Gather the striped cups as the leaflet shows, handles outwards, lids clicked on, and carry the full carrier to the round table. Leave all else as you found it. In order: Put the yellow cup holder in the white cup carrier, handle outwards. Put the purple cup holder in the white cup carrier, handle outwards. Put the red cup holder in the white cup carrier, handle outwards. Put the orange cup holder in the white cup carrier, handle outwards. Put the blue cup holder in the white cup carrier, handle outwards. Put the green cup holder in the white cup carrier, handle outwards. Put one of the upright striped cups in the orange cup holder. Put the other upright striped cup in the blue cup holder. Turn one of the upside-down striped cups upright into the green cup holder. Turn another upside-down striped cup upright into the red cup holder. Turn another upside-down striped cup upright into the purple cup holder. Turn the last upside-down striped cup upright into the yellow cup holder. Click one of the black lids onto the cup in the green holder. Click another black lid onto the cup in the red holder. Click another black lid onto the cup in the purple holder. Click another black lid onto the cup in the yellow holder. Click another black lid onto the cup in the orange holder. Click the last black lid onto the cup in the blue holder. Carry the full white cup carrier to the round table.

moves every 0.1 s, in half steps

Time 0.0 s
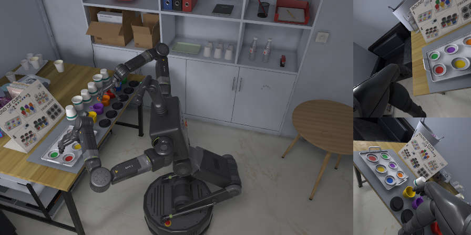C541 R395778611500600500400500497096t515488623i521606624m504606625r487607622l472604602e477726668 L363785512500600500600500503096t515512623i521394624m504394625r487393622l472396602e417764444

R503498499 L503498499
B504498500
B515493501
B530485502
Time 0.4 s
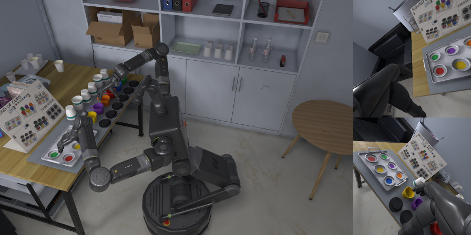C541 R394777611500600500400500497096t515488623i521606624m504606625r487607622l472604602e474726669 L362784512500600500600500504096t515512623i521394624m504394625r487393622l472396602e415764445

B542479504
B550475504
B552474504
B547477503
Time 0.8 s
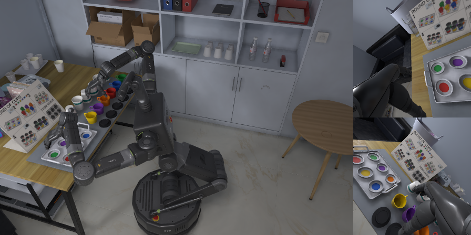C541 R369778621501600500400501495096t515488623i521606624m504606625r487607622l472604602e454726677 L338785521501600500600499505096t515512623i521394624m504394625r487393622l472396602e397764453

B538481503
B524488502
B510495501
hold
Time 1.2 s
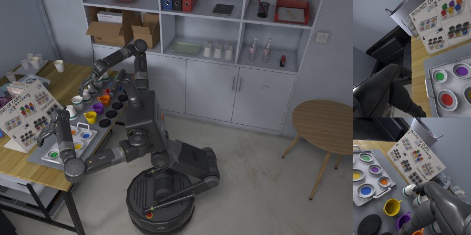C541 R361778624501600500400501495096t515488623i521606624m504606625r487607622l472604602e442726682 L330785524500600500600500505096t515512623i521394624m504394625r487393622l472396602e386764457

hold
hold
hold
hold
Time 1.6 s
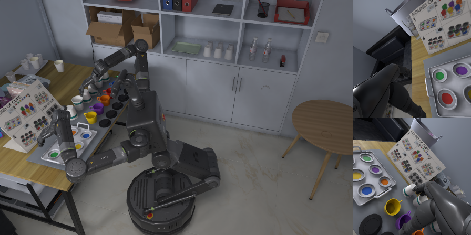C541 R361778624500600500400500495096t515488623i521606624m504606625r487607622l472604602e442726682 L330785524500600500600500505096t515512623i521394624m504394625r487393622l472396602e386764458

hold
hold
hold
hold
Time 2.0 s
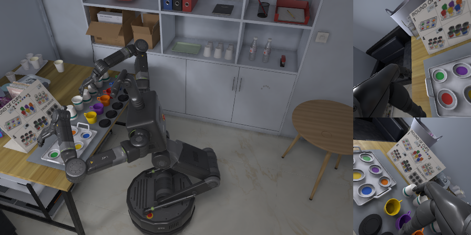C541 R361778624500600500400500495096t515488623i521606624m504606625r487607622l472604602e442726682 L330785524500600500600500505096t515512623i521394624m504394625r487393622l472396602e386764458

hold
R503490499 L503490499
R505476498e508474497 L504474500499500502500e500504511
R507456499501500503500e511450494 L507454499e501500518
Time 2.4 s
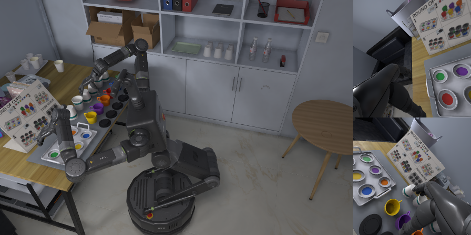C541 R361775624500600500400500495096t515488623i521606624m504606625r487607622l472604602e442725682 L330781524500600500600500505096t515512623i521394624m504394625r487393622l472396602e386764458

R507442499e512434492 L507442499e505490524
R504440500e510434491 L505440498e505482524
R501450498e506438490 L501450498500500500500e507478520
R498456499e506444492 L498458499e508478516
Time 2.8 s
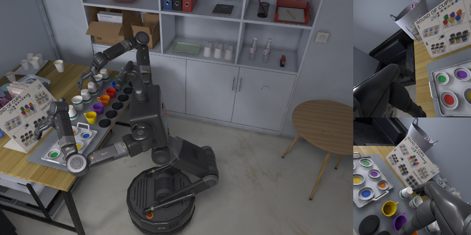C541 R362764624499600500400499495096t515488623i521606624m504606625r487607622l472604602e445712680 L331770524499600500600501505096t515512623i521394624m504394625r487393622l472396602e387761463

R498460499e504448495 L498462499e509478515
R501460498e504448495 L501462498e509478515
R503460499e502448494 L503462499e508480516
R501464498e500448496 L501466498e508484518
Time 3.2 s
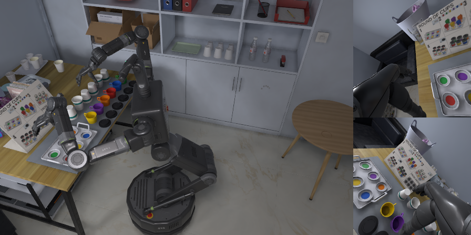C541 R362757624500600500400500495096t515488623i521606624m504606625r487607622l472604602e445701678 L331764524499600500600501505096t515512623i521394624m504394625r487393622l472396602e389756466

R499474497498500499500e495452496 L498478499500500500500e509494519
R499492497e494474498 L499494497501500498500e505508515
Re496494498 L501502498e501512509
hold
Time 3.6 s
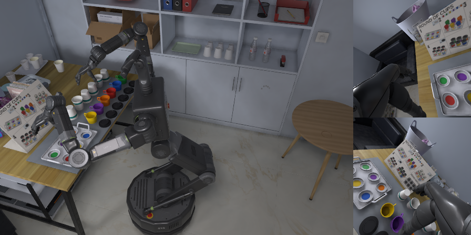C541 R361755624500600499400500495096t515488623i521606624m504606625r487607622l472604602e444695678 L331762524501600500600499505096t515512623i521394624m504394625r487393622l472396602e390757469

hold
R503494499502500501500
hold
hold
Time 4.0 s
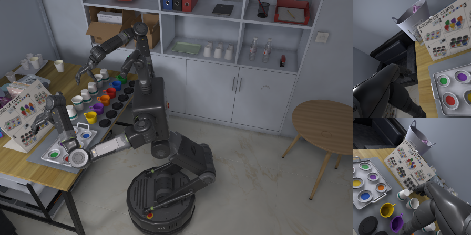C541 R361755624500600500400500495096t515488623i521606624m504606625r487607622l472604602e444695678 L330761524500600500600500505096t515512623i521394624m504394625r487393622l472396602e390757469

Ri501500500r500487501l500497502
Ri502500500m501500500r500460494l502476507
Ri502500500m502500500r502440468l506444494
Rm502500500r503451451l507440465
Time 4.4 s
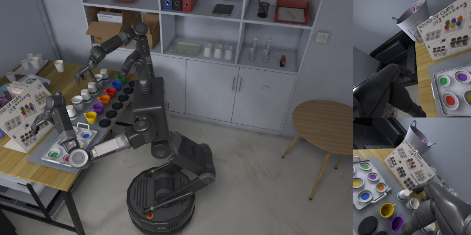C541 R361755624500600500400500495096t515488623i523605624m505606625r488551602l476559604e444695678 L330762524500600500600500505096t515512623i521394624m504394625r487393622l472396602e390757469

Rr503478455l504465454
Rl501493468
Rl500501487
Rt500501500i500497501m500499500r500500497l501501495
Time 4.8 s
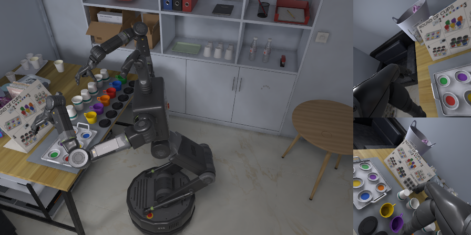C541 R361755624500600500400500495096t515488623i523605624m506606625r490540567l478539562e444695678 L330762524500600500600500505096t515512623i521394624m504394625r487393622l472396602e390757469

R503502497500494500500t500505501i500493501m500495500
R501510498500486500500
R499524497500474500500t500505501m500495500
R496534498500464500500t500506501i500499500m500498500
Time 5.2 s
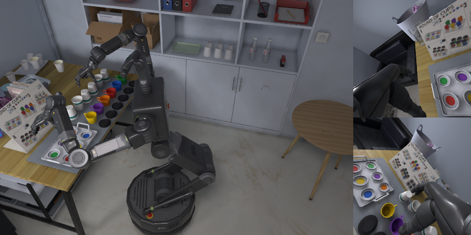C541 R361757624500600500401500486092t515493624i523598625m506601625r490540566l479539560e443698680 L330761524500600500600500505096t515512623i521394624m504394625r487393622l472396602e390756469

R497542497500454500500t500501500i501501500m500498500
R495546496499448502500i501500500
R495550496499446502500t500499500
R494550498500446500500
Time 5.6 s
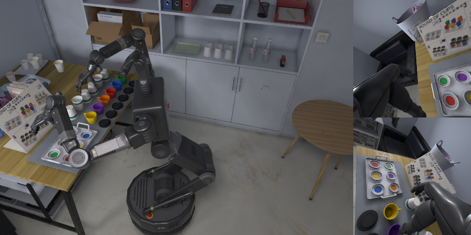C541 R359767623500600500412500453089t515495624i524598625m506599625r490540566l479539560e440710686 L330761524500600500600500505096t515512623i521394624m504394625r487393622l472396602e390757469

R495550496500444500500
R495550496500444500500
R495550496499444502500
R493550497499444502500
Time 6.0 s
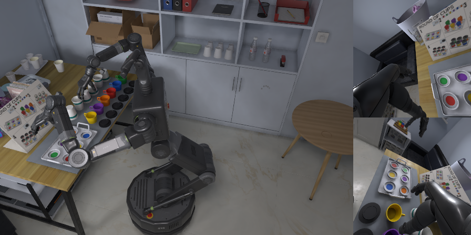C541 R358778623501600500436500423089t515495625i524598625m506599625r490540566l479539560e434718688 L330761524500600500600500505096t515512623i521394624m504394625r487393622l472396602e390756469

R493550497499444502500
R495550496500444500500
R495550496500444500500
R495552496500444500500
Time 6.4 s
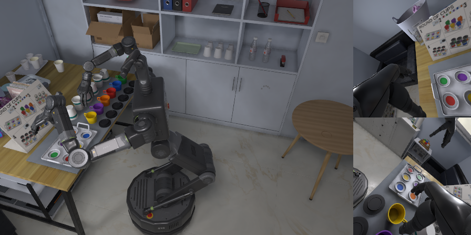C541 R356790622501600500475500403089t515495625i524598625m506599625r490540566l479539560e424723686 L330761524500600500600500505096t515512623i521394624m504394625r487393622l472396602e390756469

R495550496499446502500
R495552496499444502500
R495550496499444502500
R493550495500444500500
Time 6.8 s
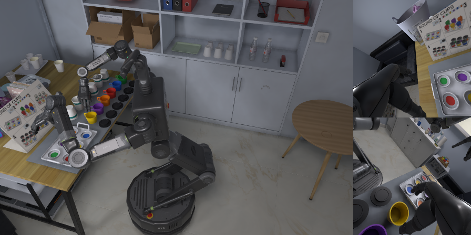C541 R355801622501600499514499401089t515495625i524598625m506599625r490540566l479539560e413727681 L330761524500600500600500505096t515512623i521394624m504394625r487393622l472396602e390756469

R495546496502448501500
R495542496502454501500
R497532497499464502500
R499522497500474500500
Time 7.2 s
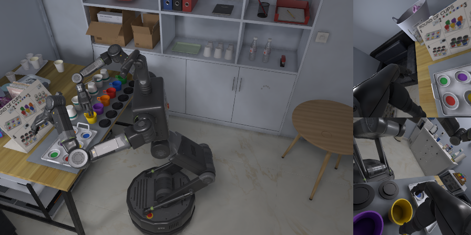C541 R354809621500600499542499409089t515495625i524598625m506599625r490540566l479539560e404731675 L330762524500600500600500505096t515512623i521394624m504394625r487393622l472396602e390756469

R501510498500484500500
R501502498
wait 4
R503496499
hold
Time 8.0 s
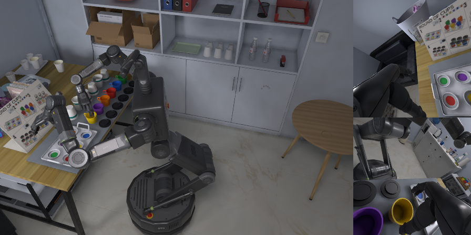C541 R353810621501600500547499412089t515495625i524598625m506599625r490540566l479539560e402732673 L330761524500600500600500505096t515512623i521394624m504394625r487393622l472396602e390756469

hold
R502510501e496494494
R502526501e491496490
R502542501501500503500e483494482
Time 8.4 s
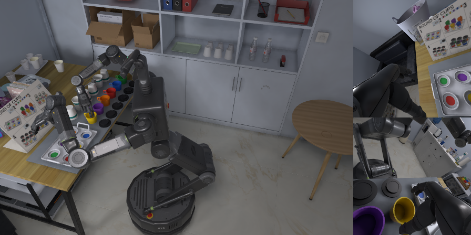C541 R354813622501600500547499411089t515495625i524598625m506599625r490540566l479539560e401732672 L330762524500600500600500505096t515512623i521394624m504394625r487393622l472396602e390756469

R502550501e479498478
R502544501e481492477
R504534500e481498479
R503514499
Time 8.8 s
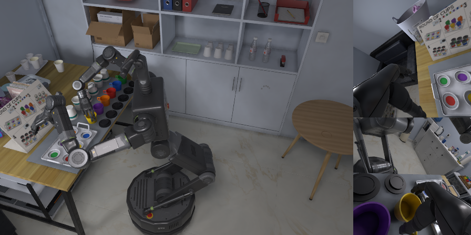C541 R354822622500600500547500412089t515495625i524598625m506599625r490540566l479539560e397731668 L330762524500600500600500505096t515512623i521394624m504394625r487393622l472396602e390756469

R501504498
hold
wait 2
Rt500505500i500494500m500494500
Rt500511500i500489500m500489500
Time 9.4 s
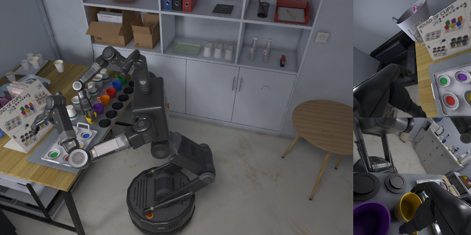C541 R353822622500600500547500412086t515496625i524596625m506598625r490540566l479539560e397731667 L330761524500600500600500505096t515512623i521394624m504394625r487393622l472396602e390757469

Rt500511500i500489500m500488500
Rt500504500i499498500m500498500
Rt501517499i499492500m500492499r500500498l500500498
Rt502532496i499484499m500485497r500500497
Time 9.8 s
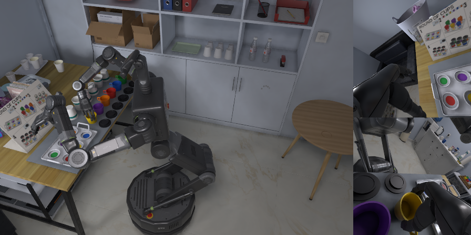C541 R353822622500600500547500412067t515506625i524588626m506589625r490540565l479539559e397731667 L330761524500600500600500505096t515512623i521394624m504394625r487393622l472396602e390757469

Rt502540492i499479498m500480496r500500497l500500497
Rt501533495i499482499m500483498r500500497
R503488499t501527496i499484499m500485498r500500497l501500497
R503472499t501518498i499489499m500489499r500500497
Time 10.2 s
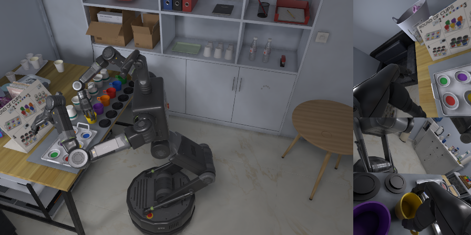C541 R353822622500600500547500412061t515509625i524585625m506586625r490540561l479539556e397731668 L330761524500600500600500505096t515512623i521394624m504394625r487393622l472396602e390757469

R503448497500502500500t501513499i499492500m500493500r500500497l501501498
R502424494500506500500t501510500i499494500m500495500r500500497l500500498
R500420485500518500500t501507500i499496500m500496500l500500498
R497436471500536500500t501506500i499497500m500497500r499501499l500501498e527474518
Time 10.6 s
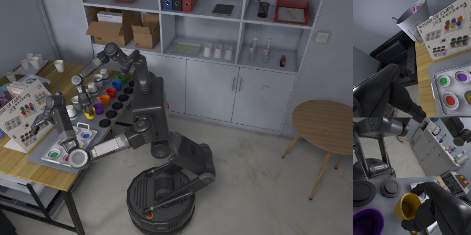C541 R353809621500600500542500409064t515507625i524585625m506586625r491540558l479540553e401724670 L330761524500600500600500505096t515512623i521394624m504394625r487393622l472396602e390757469

R496460462500550500500t501505500m500498500r499502500l500501499e524482516
R496476457500554500500t501506500l500501500
R496486457500556500500t501509500i500496500m500496499e518484509
R496492457500556500500t500511500i500495500r500501499e514490508
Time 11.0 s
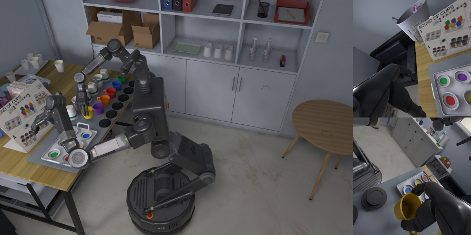C541 R352804613500600501506501400065t516506625i524586625m506586626r490541558l478541553e406720673 L330761524500600500600500505096t515512623i521394624m504394625r487393622l472396602e390756469

R495496459500554500500t500512500m500495499l500500499e511488505
R495498459500554500500r500501498e504482495
R496500457500554500500t500511500l500501499e497476486
R497500455499556502500e491456468
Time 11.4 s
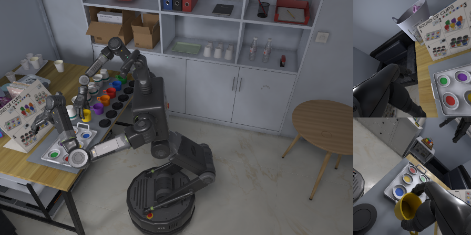C541 R351804605501600501469501405064t515507625i524586625m506586625r490542556l478541552e407717672 L330761524500600500600500505096t515512623i521394624m504394625r487393622l472396602e390757469

R497498460499550502500e485446453
R499498467500542500500e484444446
R497498475500534500500e483444437
R498498480500530500500e484448435
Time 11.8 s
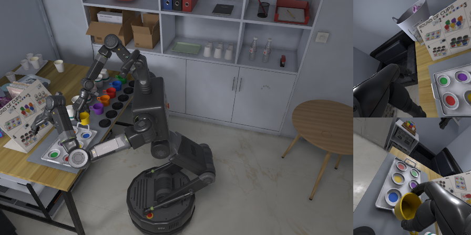C541 R350804599501600500444501417064t515507625i524586625m506586625r490543556l478542551e404706661 L330761524500600500600500505096t515512623i521394624m504394625r487393622l472396602e390757469

R499498482500524500500e489466454
R503498488500514500500e493488480
Re497500497
hold
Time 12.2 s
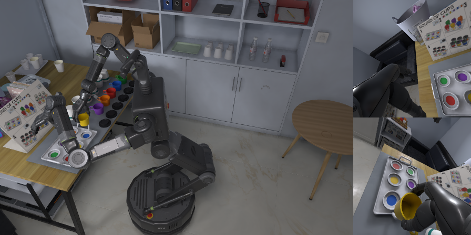C541 R350804596501600500433501426064t515507625i524586625m506586625r490543556l478542551e402701655 L330761524500600500600500505096t515512623i521394624m504394625r487393622l472396602e390756469

hold
R501498498
hold
hold
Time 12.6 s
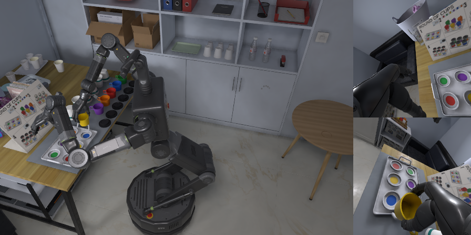C541 R350804596501600500433501426064t515507625i524586625m506586625r490543556l478542551e402701655 L330762524500600500600500505096t515512623i521394624m504394625r487393622l472396602e390756469

hold
hold
R503496503
R501494509499502502500e508506516
R498490516499504502500e512512524
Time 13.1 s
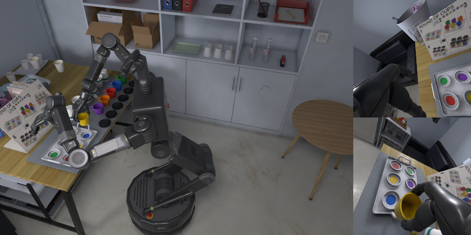C541 R349804597500600500433500426064t515507625i524586625m506586625r490543556l478542551e403702657 L330761524500600500600500505096t515512623i521394624m504394625r487393622l472396602e390756469

R497488523500504500500e515516532
R497484529500506500500e522516541
R497480540500508500500e528520548
R496476552500510500500e538520555
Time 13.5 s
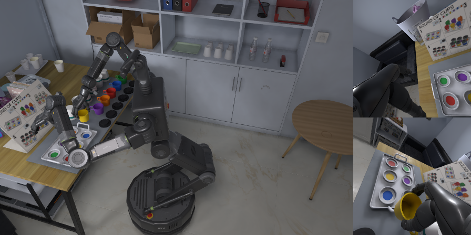C541 R348801604500600500429500429064t515507625i524586625m506586625r490543556l478542551e407705664 L330761524500600500600500505096t515512623i521394624m504394625r487393622l472396602e390756469

R496470568500512500500e548520557
R501466587500516500500e565520564
R506462600500518500500e575520564
R515464606500520500500e583520560
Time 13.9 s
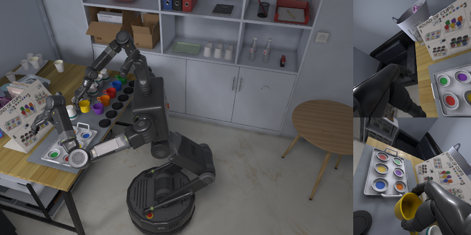C541 R348794622500600499422500438064t515507625i524586625m506586625r490543556l478542551e420709677 L330761524500600500600500505096t515512623i521394624m504394625r487393622l472396602e390757469

R521470602503522499500e583528556
R527478591503520499500
R532486578503518499500t501511500e574548546
R535494567500516500500e571560542
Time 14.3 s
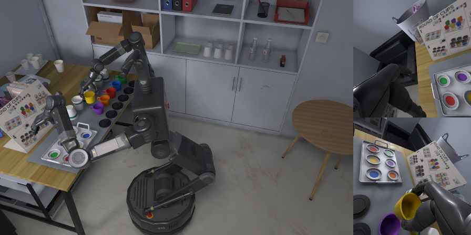C541 R354791640500600500414500449064t515507625i524586625m506586625r490543556l478542551e437716688 L330761524500600500600500505096t515512623i521394624m504394625r487393622l472396602e390757469

R534502549500512500500e562574539
R532508533503508499500e550580531
R527512518503506499500e537574522
R522514505e524564514
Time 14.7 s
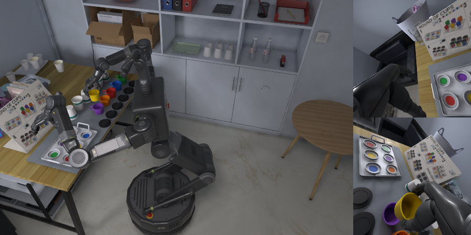C541 R359793647500600499411500454064t516507625i524586625m506586625r490543556l478542551e448732695 L330762524500600500600500505096t515512623i521394624m504394625r487393622l472396602e390757469

R519514495e516548509
R517512490502498501500e508514501
R515512485502496501500e501484498
R510512476501494498500
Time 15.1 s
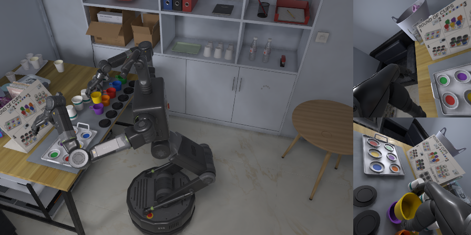C541 R362796645500600500412500453064t516507625i524586625m506586625r490543556l478542551e450737696 L331762524501600500600499505096t515512623i521394624m504394625r487393622l472396602e390757469

R506504470500494500500e492554503
R508510471498494499500e493594501
R503502471500494500500e490598498
R502502464500490500500e479600489
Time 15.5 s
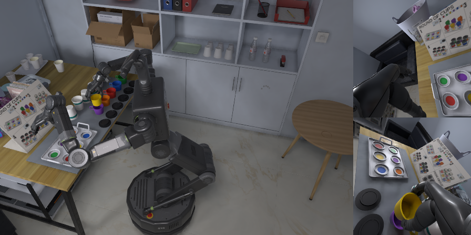C541 R363798639500600500414500449064t516507625i524586625m506586625r490543556l478542551e448751696 L330761524500600500600500505096t515512623i521394624m504394625r487393622l472396602e390757469

R502502453500488500500e470594483
R500498448502486501500e462582478
R499496445502486501500e458570476
R497492449500486500500e457556473
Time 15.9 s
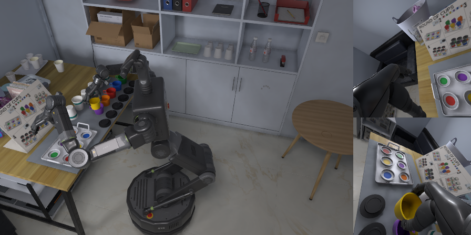C541 R362798629500600500419500441064t516507625i524586625m506586625r490543556l478542551e441768692 L330761524500600500600500505096t515512623i521394624m504394625r487393622l472396602e390757469

R498492452500488500500e461546475
R498490458500488500500e464536477
R500490463500490500500e469528481
R501490472500492500500e475520483
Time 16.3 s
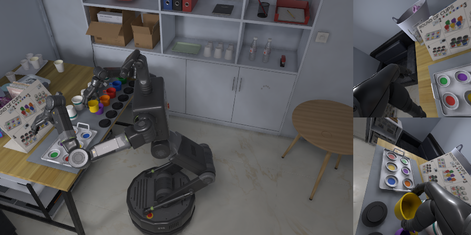C541 R362797621500600500424500435064t516507625i524586625m506586625r490543556l478542551e433776687 L330762524500600500600500505096t515512623i521394624m504394625r487393622l472396602e390756469

R502492479500494500500e483514489
R501494487
hold
hold
hold
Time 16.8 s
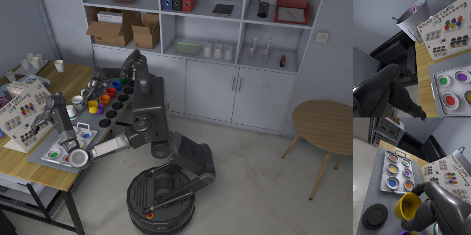C541 R362796619500600500426500433064t516507625i524586625m506586625r490543556l478542551e430778685 L330761524500600500600500505096t515512623i521394624m504394625r487393622l472396602e390756469

R498500488499508502500 L502506490500506500500
R495502474499518502500 L502514479500514500500
R492506458500530500500 L503528462500524500500
R488508445500538500500 L503536451500532500500
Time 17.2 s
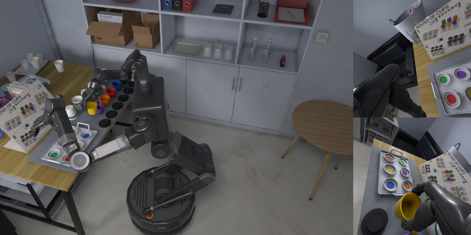C541 R360797615500600500418500442064t516507625i524586625m506586625r490543556l478542551e427781682 L330764521500600500600500496096t515512623i521394624m504394625r487393622l472396602e392759465

R484512435500548500500 L500548442500540500500
R482514430502554501500 L501552435502546501500
R480514427502556501500 L502556432502548501500
R481514425502556501500 L503556430502550501500
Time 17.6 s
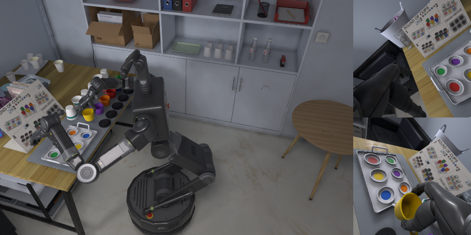C541 R356800602500600500403500474064t516507625i524586625m506586625r490543556l478542551e414789669 L330775508500600500594500466096t515512623i521394624m504394625r487393622l472396602e402766453

R480514427500556500500 L503554434500548500500
R482514428500554500500 L503552436500546500500
R483514432500552500500 L501546444499540502500
R483512430500552500500e434474423 L500538452501534503500
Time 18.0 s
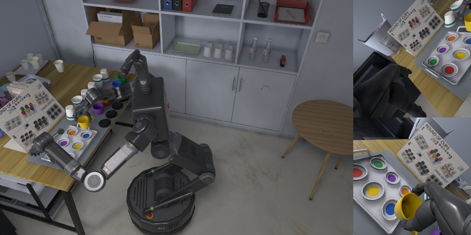C541 R352804587500600500401501512064t516507625i524586625m506586625r490543556l478542551e401795647 L330786495500600500579500438096t515512623i521394624m504394625r487393622l472396602e410771446

R483512430500552500500e412406457 L500526468500526500500
R481514431502554501500e403364462 L501518477500520500500
R481516436500556500500e418370438 L503510488
R482514434500556500500e437394416 L504502495500504500500
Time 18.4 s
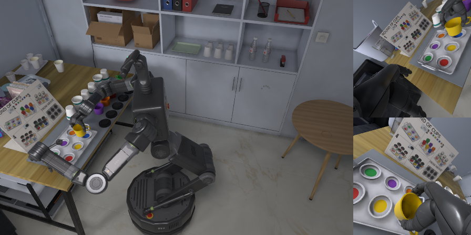C541 R348807572500600501412500548064t516507625i524586625m506586625r490543556l478542551e384774636 L330791490500600501569501427096t515512623i521394624m504394625r487393622l472396602e412772445

R484512439500552500500e458422409 L504498502
R484510444499546502500e472444411
R487508458499536502500e486466429
R493506471498524499500e493482449
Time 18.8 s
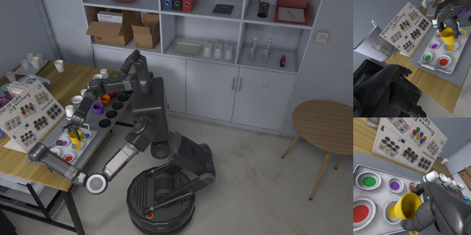C541 R345810561500600501432499574064t516507625i524586625m506586625r490543556l478542551e377762619 L330791490500600501568500427096t515512623i521394624m504394625r487393622l472396602e412772445

R498500484498514499500e497490471
hold
hold
hold
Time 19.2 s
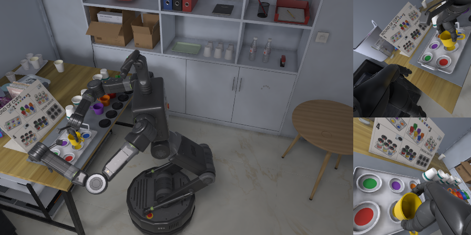C541 R344810559500600500437500578064t516507625i524586625m506586625r490543556l478542551e377760616 L330791490500600501568500427096t515512623i521394624m504394625r487393622l472396602e412772445

hold
hold
R501498503
R502500505 L503496503
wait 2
